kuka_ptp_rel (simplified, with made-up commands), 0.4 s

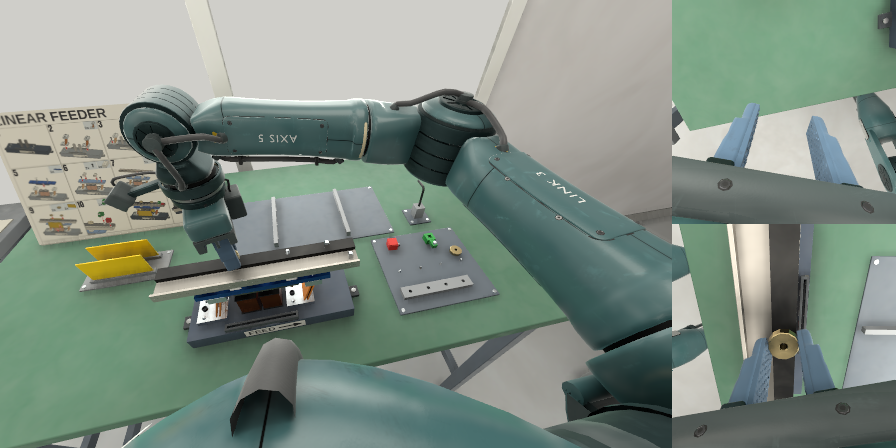R joints 92 -3 -84 85 -88 97 -17, 389 99 167, -1 -1 -100, 97 25 -1, 26. L joints 122 89 -101 118 100 -108 5, 328 413 233, 1 0 -100, -43 -90 -1, 45. Torso joints 378. Base. Head -11 45. Camera 109 -16 488, 69 -14 -71, -19 -98 0

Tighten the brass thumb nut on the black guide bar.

R: PTP_REL {A1 0.52, A2 -0.10, A3 -0.60, A4 -0.12, A5 0.47, A6 -0.48, A7 47.50}
R: GRIP(13.7)
